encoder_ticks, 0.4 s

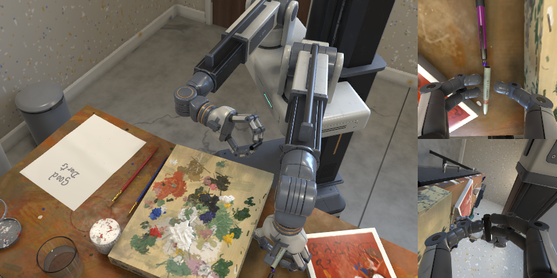R joints -46 90 159 89 -80 -115, 315 444 126, -58 82 -1, -35 -24 90, 9, tips 0 -14 129, 12 12 130, -12 12 130. L joints 60 102 186 0 -103 70, 344 685 17, 0 0 -100, 65 -76 0, 19, tips 0 19 130, 12 -17 130, -12 -17 130. Torso joints 521. Camera 586 1023 836, -16 -65 -74, -97 25 -1
1530,3070,159,3066,1141,734,9,0,-14,129,12,12,130,-12,12,130,2734,3214,186,2048,881,2843,19,0,19,130,12,-17,130,-12,-17,130,521

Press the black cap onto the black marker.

1530,3070,159,3066,1141,734,0,0,-11,127,12,8,128,-12,8,128,2734,3205,185,2049,890,2844,19,0,19,130,12,-17,130,-12,-17,130,521
